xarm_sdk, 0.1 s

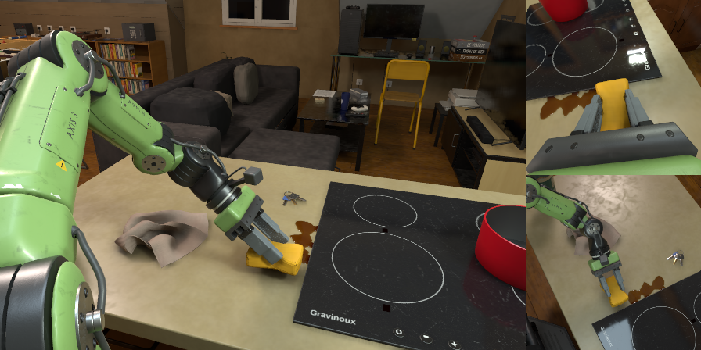R 441 -99 55, 0 -74 -67, -100 0 0, 42. Camera -99 -223 478, 86 24 -44, 28 -96 1
arm.set_servo_cartesian([441.1, -98.5, 55.3, 180.0, -48.1, -89.9])
arm.set_gripper_position(378)

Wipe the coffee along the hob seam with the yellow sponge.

arm.set_servo_cartesian([441.4, -98.3, 55.2, 180.0, -48.1, -90.0])
arm.set_gripper_position(360)
